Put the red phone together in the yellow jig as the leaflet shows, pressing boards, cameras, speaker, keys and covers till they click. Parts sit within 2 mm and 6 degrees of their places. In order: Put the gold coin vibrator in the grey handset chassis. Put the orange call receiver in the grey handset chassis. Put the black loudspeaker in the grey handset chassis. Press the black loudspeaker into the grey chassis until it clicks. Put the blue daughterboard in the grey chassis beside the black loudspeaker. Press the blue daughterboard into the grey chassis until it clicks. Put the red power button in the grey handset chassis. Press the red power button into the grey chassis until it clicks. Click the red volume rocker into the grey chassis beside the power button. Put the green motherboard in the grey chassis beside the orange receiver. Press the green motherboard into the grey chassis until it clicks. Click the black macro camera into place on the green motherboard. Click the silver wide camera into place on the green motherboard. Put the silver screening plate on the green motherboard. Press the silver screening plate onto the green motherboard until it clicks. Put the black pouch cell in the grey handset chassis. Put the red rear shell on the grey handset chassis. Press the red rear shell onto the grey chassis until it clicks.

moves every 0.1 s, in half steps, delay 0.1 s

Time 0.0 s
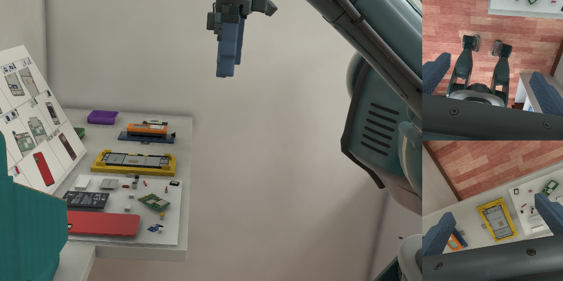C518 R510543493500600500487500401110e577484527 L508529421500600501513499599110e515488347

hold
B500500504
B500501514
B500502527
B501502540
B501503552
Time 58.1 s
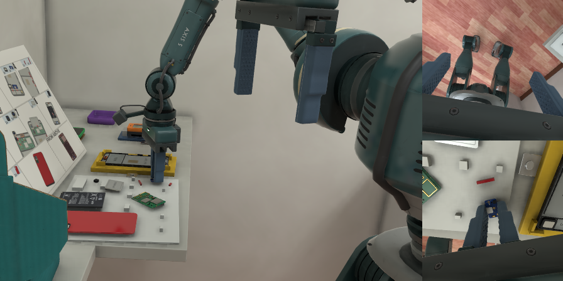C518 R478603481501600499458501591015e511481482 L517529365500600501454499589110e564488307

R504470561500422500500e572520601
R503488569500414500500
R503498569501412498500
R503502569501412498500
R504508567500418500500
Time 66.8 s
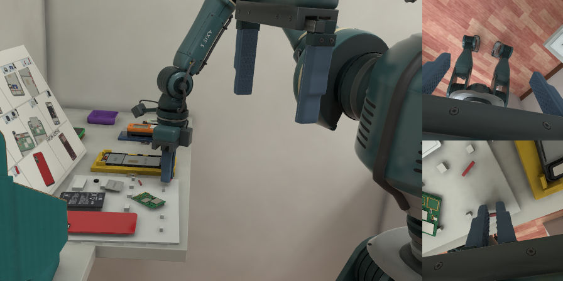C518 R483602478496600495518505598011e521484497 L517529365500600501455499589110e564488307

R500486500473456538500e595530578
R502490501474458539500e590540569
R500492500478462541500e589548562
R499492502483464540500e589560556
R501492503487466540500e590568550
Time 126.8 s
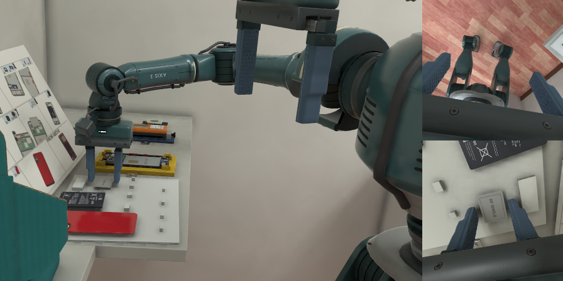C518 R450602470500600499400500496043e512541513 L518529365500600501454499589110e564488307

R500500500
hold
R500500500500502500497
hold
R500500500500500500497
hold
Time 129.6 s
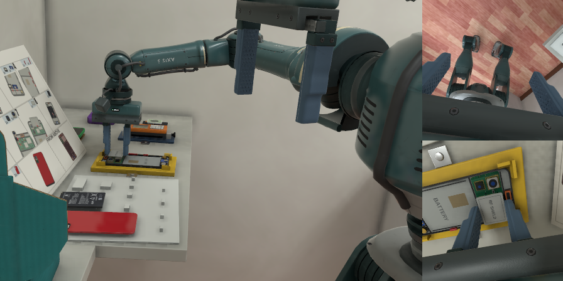C518 R449601507500600500400500496033e522533520 L518529365500600501454499589110e564488307

hold
hold
hold
R501500498500500500506
hold
R500500500
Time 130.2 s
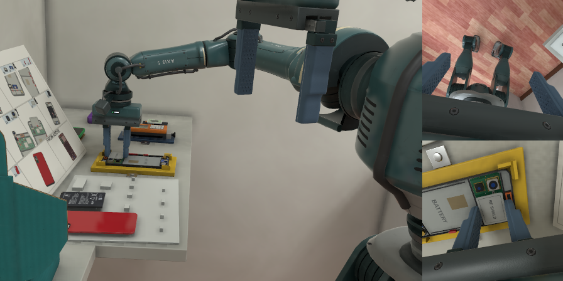C518 R449602507500600500400500496035e522533520 L518529365500600501454499589110e564488307

hold
R499498502
R500492500
R500490500
hold
hold
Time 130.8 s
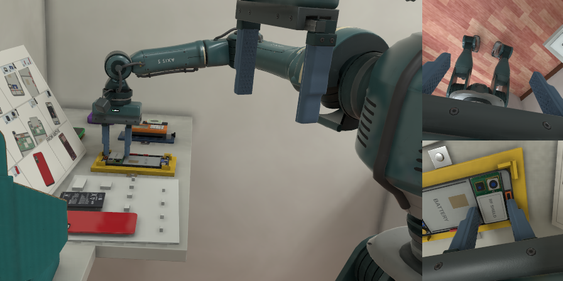C518 R449600507500600500400500496039e522533520 L518529365500600501454499589110e564488307

hold
R500500500500500500473
hold
hold
hold
hold
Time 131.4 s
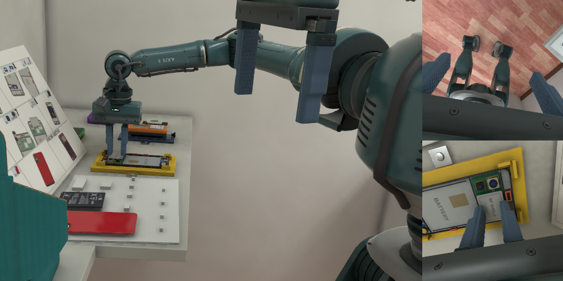C518 R449600507500600500400500496017e522533520 L518529365500600501454499589110e564488307

hold
R500502500
R498506499
R498512499
R500514500
R502514501
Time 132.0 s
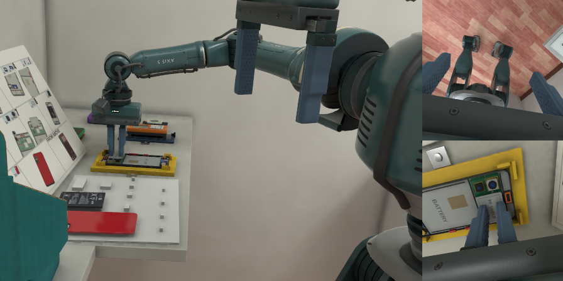C518 R448601507500600499400499496012e522533520 L518529365500600501454499589110e564488307

R502520501
R502526501
R502530501
R502532501
hold
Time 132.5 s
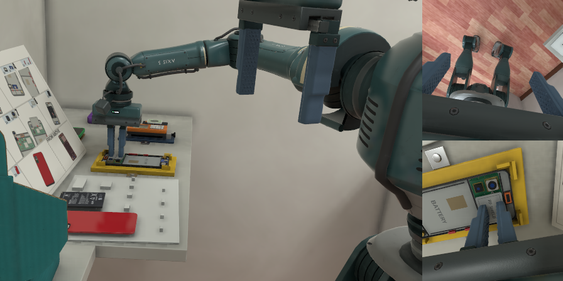C518 R448601507498600499400498497012e522533520 L518529364499600501454499589110e564488307

hold
hold
R502508501
R502488501
R503484499
hold
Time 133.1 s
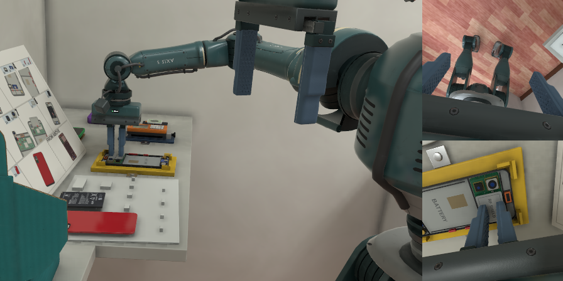C518 R448600507500600499400500496012e522533520 L517529365500600501454499589110e564488307

R500496500
hold
R499498497500500500540
R500486485500506500540
R501476468500514500540
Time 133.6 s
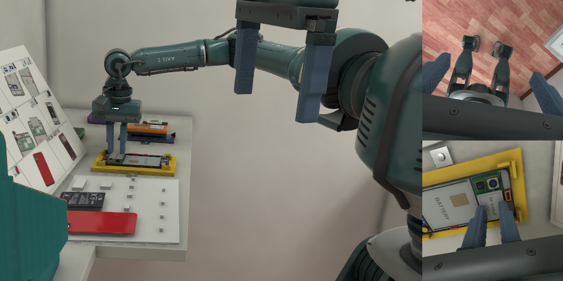C518 R449599507500600500400500497022e522532520 L518529365500600501455499589110e564488307

R500480439500534500540
R500488413500556500535
R500496400500570500500
R500498398500578500500
R499500397500582500500
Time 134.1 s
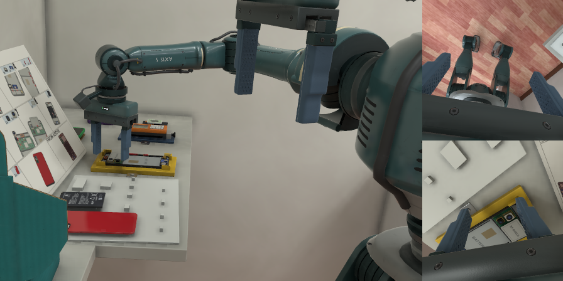C518 R449595487500600500409500541067e519535518 L518529365500600501454499589110e564488307

R500500400500582500500
R500502398500582500500e460526467
R500502398500582500500
R501504402500574500500
R501512411500562500500
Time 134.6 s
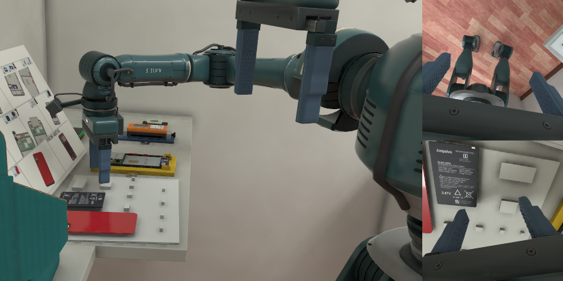C518 R449595459499600500461499592070e508543509 L518529365500600501454499589110e564488307

R501522437500542500500
R502528466500524500500
R501520487
hold
hold
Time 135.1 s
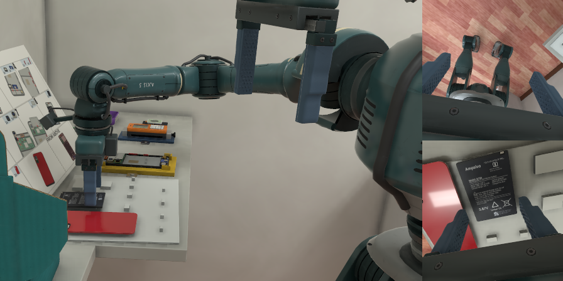C518 R450600447500600501487499599070e502548502 L518529365500600501455499589110e564488307

R499500502500502500500
hold
hold
R499510502
R498518504497498501500
R500514504
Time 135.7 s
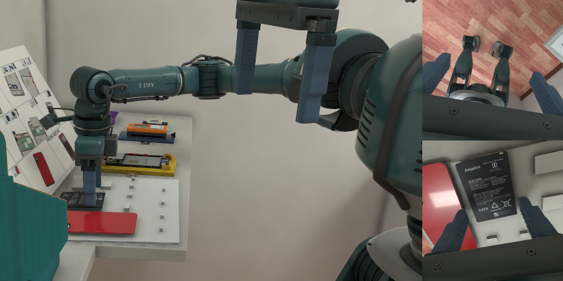C518 R450600448500600501488499599070e502549502 L518529365500600501454499589110e564488307

hold
R500500500
hold
hold
R501498498
hold
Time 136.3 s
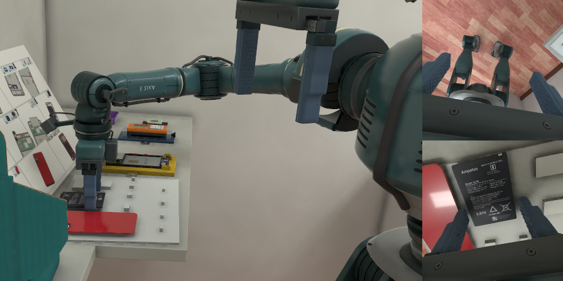C518 R449602448499600500487500599070e502549502 L518529365500600501454499589110e564488307

hold
R500502500
hold
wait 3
R500498500
hold
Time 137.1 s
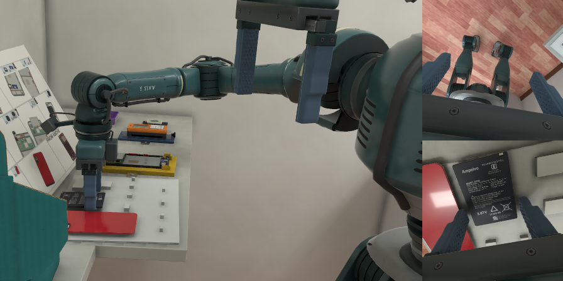C518 R450602448499600500487500599070e502549502 L518529365500600501454499589110e564488307

R500502500
hold
hold
hold
R500500500500500500497
hold
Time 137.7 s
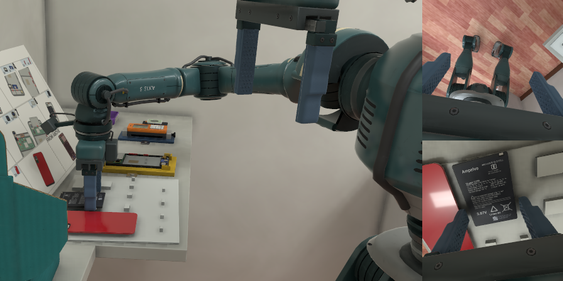C518 R450602448499600500487500599070e502549502 L518529365500600501454499589110e564488307

hold
R500500500500500500497
hold
R500500500500500500497
hold
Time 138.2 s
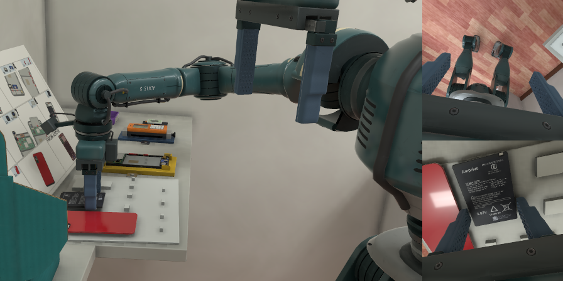C518 R450602448499600500487500599064e502549502 L518529365500600501454499589110e564488307

R500500500500500500497
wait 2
R500496500
R502478510
R509462525
R524464560500502500500
R536476594500504500500
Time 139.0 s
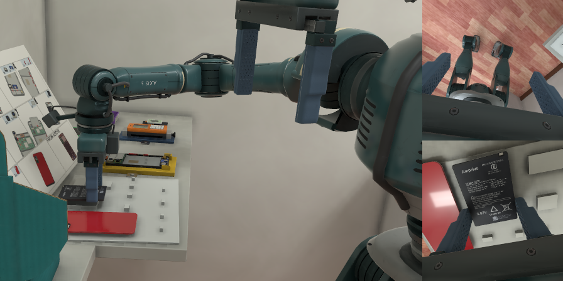C518 R450598451499600500487500599061e504547504 L517529364500600501454499589110e564488307

R544488619500506500500
R548494627500506500500
R549498628500506500500
R548500627500506500500
R544504619501506498500
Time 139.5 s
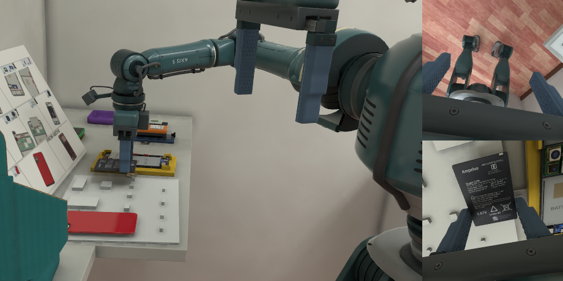C518 R462595481499600500492500600061e525530521 L518529365500600501454499589110e564488307

R539508606501506498500e563458516
R529518575
R516524544
R507518520500500500500
hold
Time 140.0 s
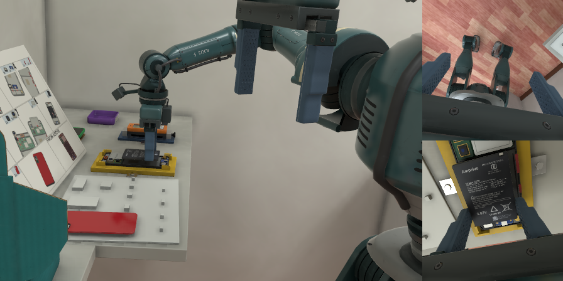C518 R470599504500600499496501600061e539520525 L518529365500600501454499589110e564488307

hold
hold
hold
R500508500
R500516500
R500512500
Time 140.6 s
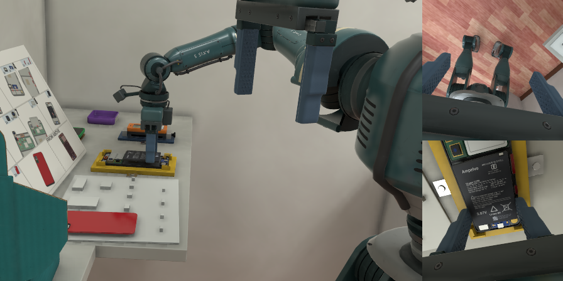C518 R471600505500600499496501600061e539520525 L518529365500600501454499589110e564488307

hold
hold
hold
R498500499
hold
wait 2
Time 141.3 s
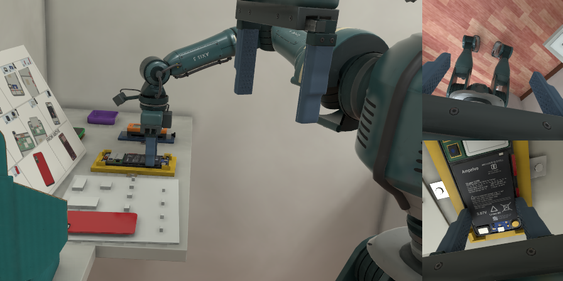C518 R470602505500600499496501600061e538520525 L518529365500600501454499589110e564488307

R500500500500500500506
hold
hold
hold
R500496500
R500488500
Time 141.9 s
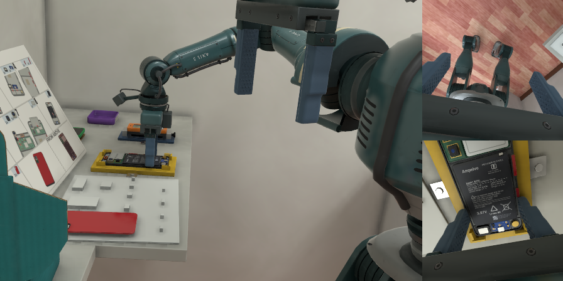C518 R470602505500600499496501600067e538520525 L518529365500600501454499589110e564488307

R500486500
R500492500
hold
hold
R497486486500500500516
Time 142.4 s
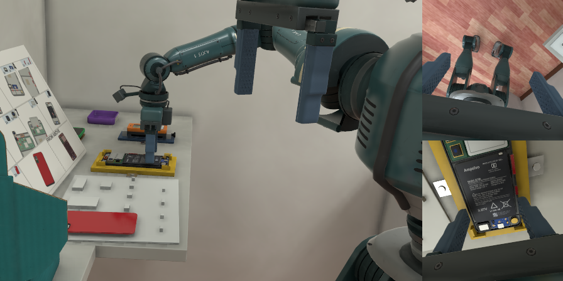C518 R470600505500600499496501600067e539520525 L518529365500600501454499589110e564488307

R494472469
R487476440
R481488413500498500500
R475496391
R473498382500498500500
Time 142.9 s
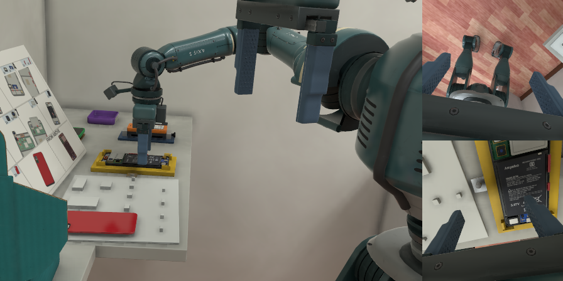C518 R467595490500600500495500600083e534522524 L518529365500600501454499589110e564488307

R473500380500498500500
R474500378500498500500
R474500378500498500500
R474502378500498500500e417560434
R473502380500498500500e421552425
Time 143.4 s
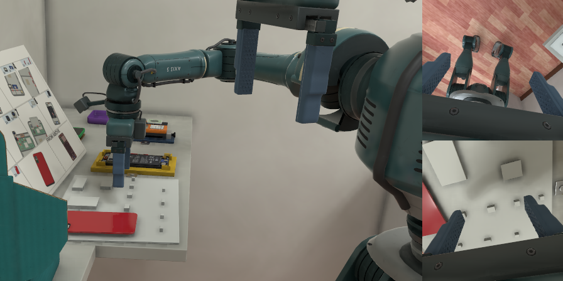C518 R460595457500600500493500600083e514540514 L518529365500600501454499589110e564488307

R473502382500498500500
R477508392500498500500
R481514411
R489524441
R495530472
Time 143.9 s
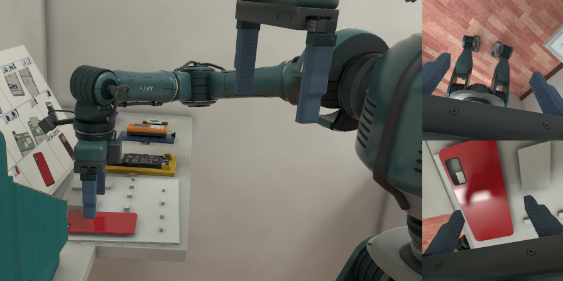C518 R455597430500600500492500600083e496551493 L517529364500600501454499589110e564488307

R498522490
hold
R500500500500498500500
hold
hold
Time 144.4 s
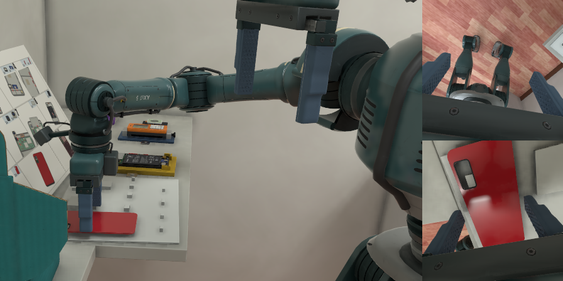C518 R454601427500600500491500600083e495554490 L518529365500600501455499589110e564488307

R501510503
R501518503499498502500
R501516503
R500506500
hold
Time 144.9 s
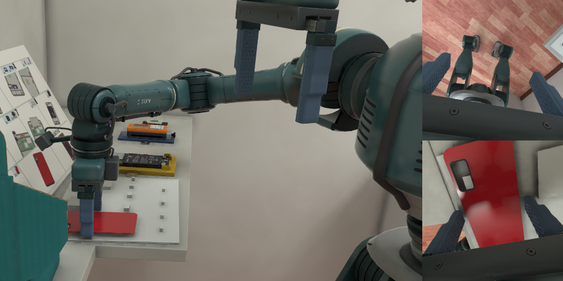C518 R454603428499600500490500600083e495554491 L518529365500600501454499589110e564488307

hold
R500500500498500499497
hold
hold
R500500500500500500497
hold
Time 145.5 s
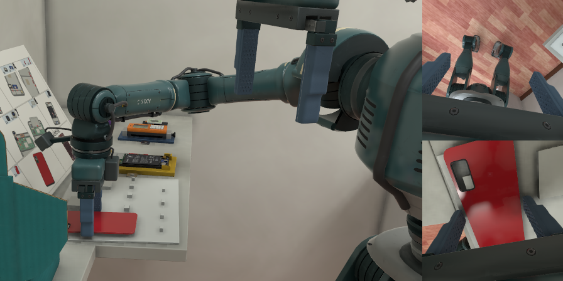C518 R454603428499600499490501600080e495554491 L518529365500600501454499589110e564488307

R499500502502500501497
hold
R500498500500500500497
hold
R500500500
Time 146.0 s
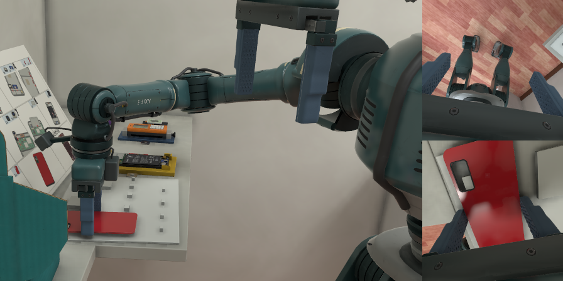C518 R454603428499600500490500600074e495554491 L518529365500600501454499589110e564488307

R500498500
R500480504
R502462516
R505460548
R509468580500502500500
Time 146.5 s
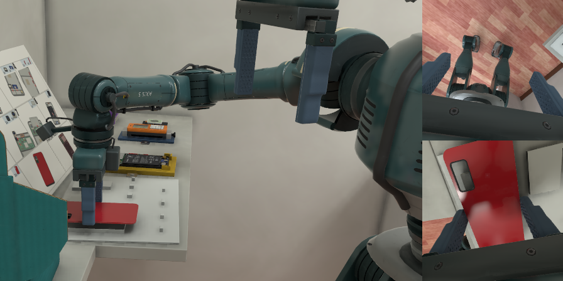C518 R454598430499600499490500600074e496553492 L518529364500600501454499589110e564488307

R511484607
R510494618499502497500
R512498623499502497500
R512500623500504500500
R512500623
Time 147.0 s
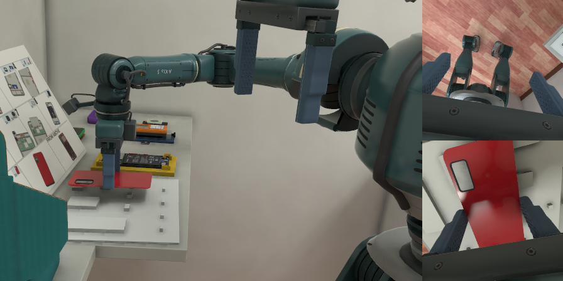C518 R457595460500600499492501600074e510543511 L517529365500600501454499589110e564488307

R512500623502504501500
R512500623
R511502620500502500500
R512506610501502498500
R510510594
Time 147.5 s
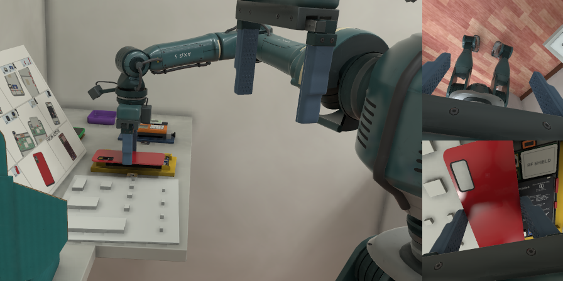C518 R460595493500600499495501600074e527528522 L518529365500600501454499589110e564488307

R506520561500502500500
R505526535
R503518514
hold
hold
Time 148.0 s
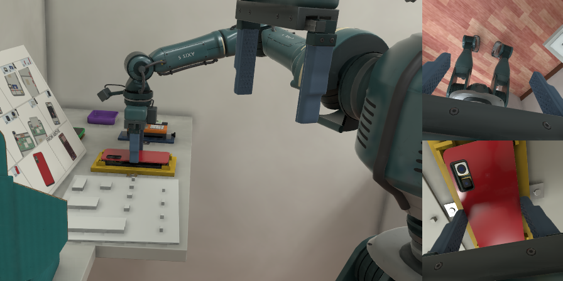C518 R461600505500600499496501600074e531524523 L517529365500600501454499589110e564488307

hold
hold
R498506499
R498512499502498501500
R500510500
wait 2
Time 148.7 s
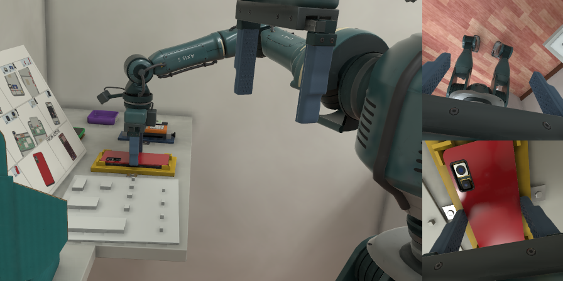C518 R461601505500600500495500600074e531524523 L518529365500600501455499589110e564488307

R500500500498500499505
hold
hold
hold
R500496500
R500492500502500501500
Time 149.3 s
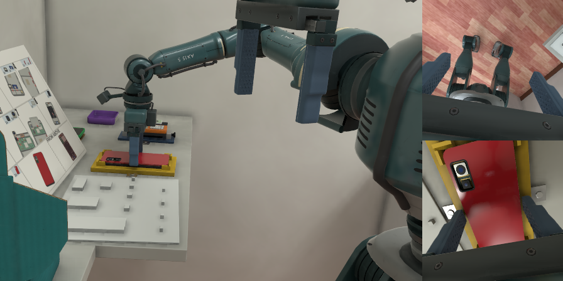C518 R461601505500600499495501600079e531524523 L518529365500600501454499589110e564488307

R500490500
hold
hold
hold
R500500500500500500467
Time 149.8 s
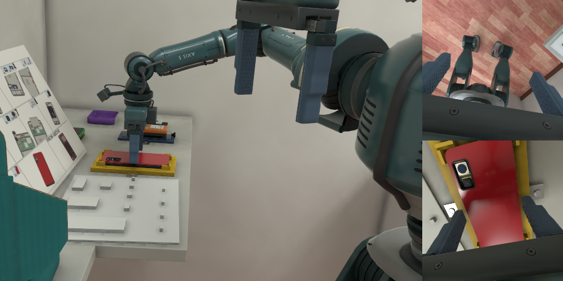C518 R461600505499600500495500600079e531524523 L518529365500600501454499589110e564488307

hold
hold
hold
hold
hold
